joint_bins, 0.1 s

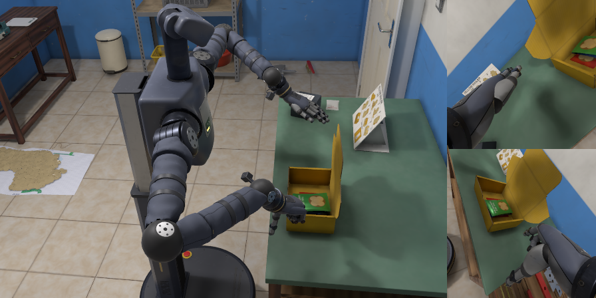R joints 21 85 -37 136 66 -46 16, 386 -257 988, 0 0 -100, 79 61 0, 72, tips 15 -12 123, 16 105 124, 6 43 74, -10 40 66, -21 39 60. L joints 76 85 -96 133 42 -45 52, 441 289 983, 9 -2 -100, -96 25 -9, 30, tips 55 -104 74, 27 -144 96, 4 -153 102, -17 -145 97, -40 -122 85. Torso joints 761. Base. Camera 350 -1203 1987, -12 79 -60, 99 10 -6

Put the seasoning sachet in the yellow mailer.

128 128 128 128 128 128 128 190 128 128 128 128 128 128 128 128 128 128 128 128 128 128 128 128 128 128 128 128 128 128 81 128 128 128 128 128 128 128 128 128 128 128 128 128 128 128 128 128 128 132
